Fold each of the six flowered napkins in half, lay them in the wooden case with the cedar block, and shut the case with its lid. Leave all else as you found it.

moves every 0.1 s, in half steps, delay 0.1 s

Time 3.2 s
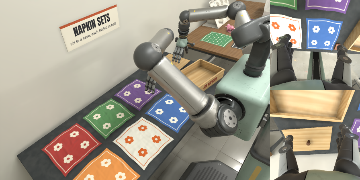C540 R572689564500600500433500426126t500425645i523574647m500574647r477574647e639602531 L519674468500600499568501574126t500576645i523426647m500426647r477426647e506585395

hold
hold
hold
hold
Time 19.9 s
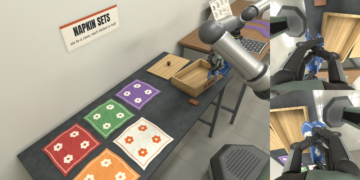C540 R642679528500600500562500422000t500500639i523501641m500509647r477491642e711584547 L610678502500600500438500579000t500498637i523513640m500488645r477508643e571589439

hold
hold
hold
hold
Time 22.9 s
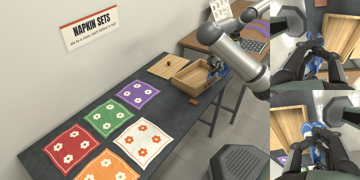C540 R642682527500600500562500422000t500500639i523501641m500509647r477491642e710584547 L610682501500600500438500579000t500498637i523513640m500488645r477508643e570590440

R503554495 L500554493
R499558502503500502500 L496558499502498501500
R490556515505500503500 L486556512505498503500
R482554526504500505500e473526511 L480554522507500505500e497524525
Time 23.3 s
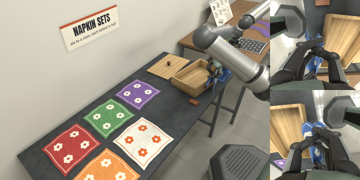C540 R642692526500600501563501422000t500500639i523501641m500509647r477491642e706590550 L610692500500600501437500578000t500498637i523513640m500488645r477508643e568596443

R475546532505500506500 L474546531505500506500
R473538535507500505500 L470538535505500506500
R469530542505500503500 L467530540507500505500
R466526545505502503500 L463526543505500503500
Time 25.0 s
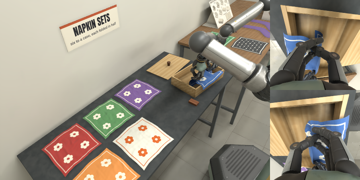C540 R623710549492599511563514423000t500500639i523501641m500509647r477491642e693601553 L591710523492599511438487577000t500498637i523513640m500488645r477508643e568607455

R503498500 L500498497
R503488500 L500488497
R504476498 L501476496
R505464496498502499500 L503464495498500499500
R507454493497502498500 L506452492
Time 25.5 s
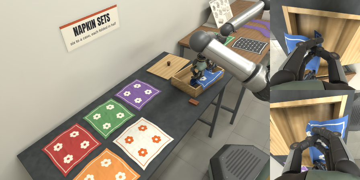C540 R623708549492599511563514423000t500500639i523501641m500509647r477491642e694600553 L591708523492599511438487577000t500498637i523513640m500488645r477508643e568605454

R511444488495500497500 L509442487497498498500
R514436483495500497500 L513436482495498497500
R520434478495500497500 L517436475493500495500
R526436469493500495500e523464482 L525436468493500495500e512464479
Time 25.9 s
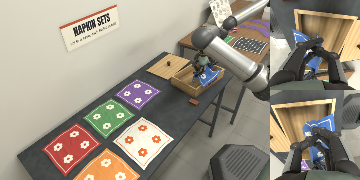C540 R624698547493599508563510423000t500500639i523501641m500509647r477491642e698594551 L592698522493599509437489577000t500498637i523513640m500488645r477508643e569600450

R536440459493502493500 L533440457492500494500
R544446448493502493500t500512493 L542446447492500494500e513462470
R547466443492500494500 L546464442492500494500e513462468
R552486439493500495500 L549486437493500495500e505478472
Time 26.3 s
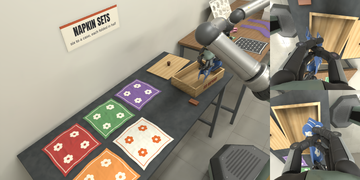C540 R632683538498600503563504422000t500500639i523501641m500509647r477491642e704587547 L600683513498600503437496578000t500498637i523513640m500488645r477508643e572591444

R556506434 L554508433e492496477
R555524436 L554524433e486506485
R542540451t500512492m500481491 L539538447e487514498
R525552471 L523550467
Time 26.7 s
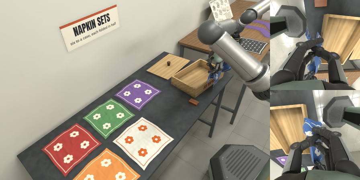C540 R643684525500600500563501422000t500500639i523501641m500509648r477491642e710586548 L611684499499600501437499578000t500498637i523513640m500488645r477508643e571589439

R512570486 L510570485
R505582496 L501584496e478556538
R491578513 L488578514
R477564530 L475564529
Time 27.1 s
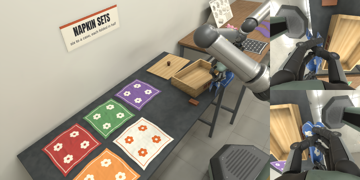C540 R646698521500600500563500422000t500500639i523501641m500509648r477491642e705592552 L614698495500600500437500578000t500498637i523513640m500488645r477508643e568596444

R465546546 L462546544
R457530555e473522503 L453530553
R456518557 L454518556
R461508553 L457510551
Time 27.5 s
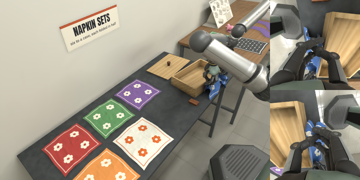C540 R640707529500600500563500422000t500500639i523501641m500509648r477491642e699599555 L608707503500600500437500578000t500498637i523513640m500488645r477508643e566604450

R465504546 L462504544
R470502540 L466502538e509504518
R475502532 L474502531e509502516
R484502523 L480500522e506504512
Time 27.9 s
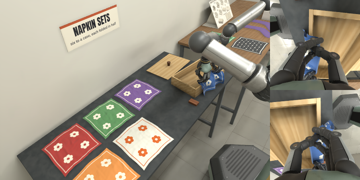C540 R631709539500600500563500422000t500500639i523501641m500509648r477491642e695601554 L599709513500600500437500578000t500498637i523513640m500488645r477508643e568606454

R494502513 L490500510t500492495
hold
hold
L500500497
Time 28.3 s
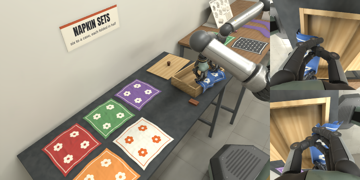C540 R628709544500600500563500422000t500500639i523501641m500509648r477491642e694602554 L596709518500600500438500578000t500498637i523513640m500488645r477508643e569606455

hold
hold
hold
hold
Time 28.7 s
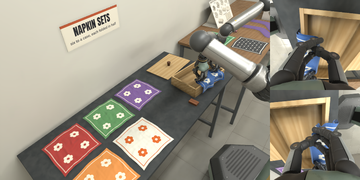C540 R628709544500600500563500422000t500500639i523501641m500509648r477491642e694602554 L596709518500600500438500578000t500498637i523513640m500488645r477508643e569606455

hold
hold
hold
R495508507502500501500 L494508505502500501500
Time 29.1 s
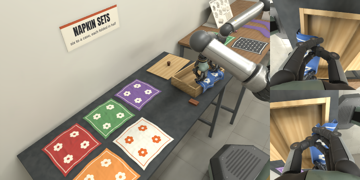C540 R628709544500600500563500422000t500500639i523501641m500509648r477491642e694602554 L596709518500600500438500578000t500498637i523513640m500488645r477508643e569606455

R490516515503500502500 L486516512503500502500
R482524522507500505500 L481524521507498505500
R478530528508500506500 L476530527507498507500
R477534533509502509500 L474534531509500509500
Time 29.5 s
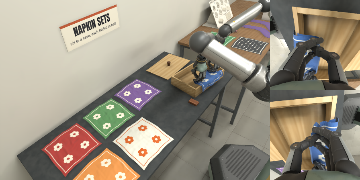C540 R625712546498600502563503423000t500500639i523501641m500509648r477491642e692604554 L593712521498600503437497578000t500498637i523513640m500488645r477508643e568608456

R477536533510502510500 L474536531510500510500
R474534533511500508500 L473534532511500508500
R474534533511500508500 L471532531511500508500
R473528535510500510500e481520499 L470528533510500510500
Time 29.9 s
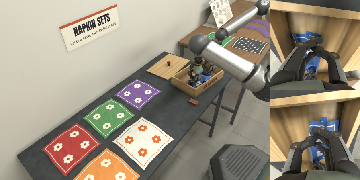C540 R620720554493599509562512423000t500500639i523501641m500509648r477491642e688609555 L588720528493599509438488577000t500498637i523513640m500488645r477508643e569612460

R473524535509500509500 L472524534509500509500
R478516531507500505500 L475516529507500505500
R484510523505500503500e492522504 L481510521505498503500
R492504511e498518506 L489506509
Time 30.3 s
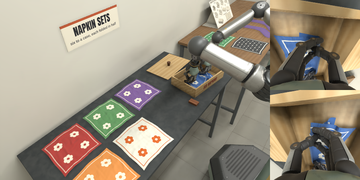C540 R614725561488598515562519424000t500500639i523501641m500509648r477491642e685612554 L582724535488598515439481577000t500498637i523513640m500488645r477508643e569616463

hold
L498500499502500501500
hold
L500500497i500493501r500491502
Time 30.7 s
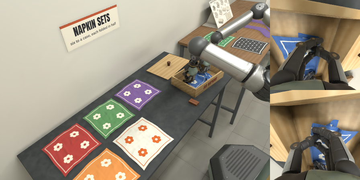C540 R612725562487598516562520424000t500500639i523501641m500509648r477491642e685614555 L580725537487598516438480576000t500498637i523513640m500488645r477508643e570617463

Lr500493500
Li500493500r500493500
Li500491502r500492500
Li500490503r500491502
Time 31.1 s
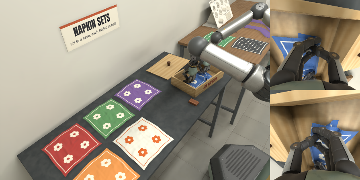C540 R612725563487598516562520424000t500500639i523501641m500509648r477491642e685614555 L580725536487598516438479576000t500497637i523507640m500487645r477501643e569617463

Li500489503r500490502
Rr500496498 Li500489503r500489502
Li500489503r500489502
Li500488503r500490502
